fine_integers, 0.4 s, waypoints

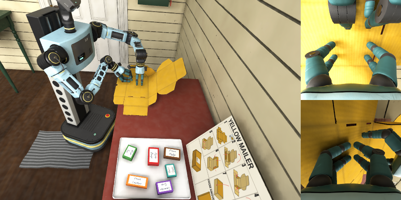R 391 113 798, 70 24 -67, 64 21 74, 5, tips 19 -7 128, 19 14 130, -19 15 131, -19 -7 128. L 467 124 803, 0 0 -100, -30 95 0, 71, tips 19 44 131, 19 -44 132, -19 -44 131, -19 44 131. Base. Camera 799 -848 1594, -17 70 -69, 95 30 8
39110,11349,79777,14708,20367,9072,482,1853,-732,12792,1857,1371,13036,-1857,1466,13108,-1857,-677,12774,46723,12434,80307,-4780,31046,78,7137,1876,4402,13115,1857,-4355,13150,-1857,-4375,13144,-1857,4362,13128,0,0,0

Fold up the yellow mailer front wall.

39342,11284,79061,14629,20256,9091,1151,1853,-1339,13083,1857,1321,13028,-1857,1455,13112,-1857,-1412,13047,46783,12469,78769,-4776,31017,24,7189,1875,4421,13115,1857,-4426,13126,-1857,-4412,13142,-1857,4313,13124,1,-3,0
